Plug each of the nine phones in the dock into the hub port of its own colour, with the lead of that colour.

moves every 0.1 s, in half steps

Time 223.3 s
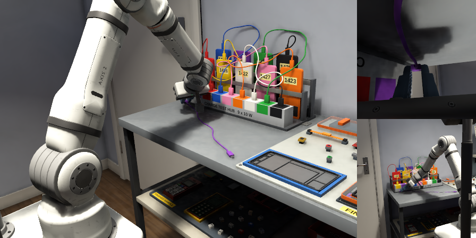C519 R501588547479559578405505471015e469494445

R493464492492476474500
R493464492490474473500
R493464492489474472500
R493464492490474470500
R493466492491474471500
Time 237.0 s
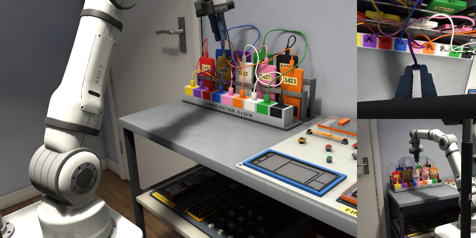C519 R533533521521597506577487437011e466492444

R553496577534514481500
R556500576534514481500
R555504573534514481500
R551510565533512482500
R545524553526510485500
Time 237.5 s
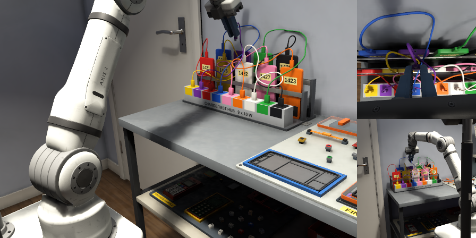C519 R547533540538587530567496425011e469496448

R534532535518508489500
R521532518512506494500
R510522507
R504512501501500498500
hold
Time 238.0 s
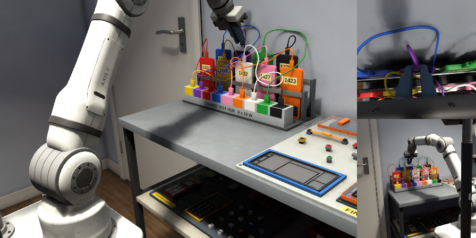C519 R552539545544582536563500422011e470496449

hold
hold
R500506500
R501514498
R501516498
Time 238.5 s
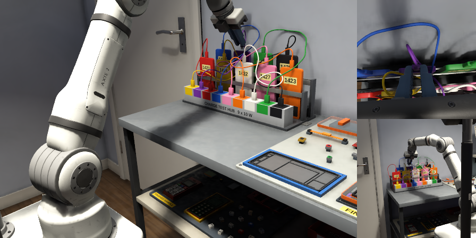C519 R552541545545582536563500423011e470496449

R500510500
R498508499
R498510499
R500512500
R500516500
